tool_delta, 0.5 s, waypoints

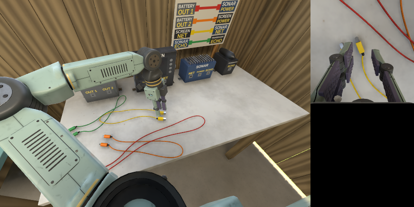R 22 437 374, 18 98 -9, -44 0 -90, 32. Base. Head -17 47. Camera 1321, 0 73 69, 100 0 0

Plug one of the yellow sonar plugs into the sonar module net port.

R497498509509501458500 B500500500
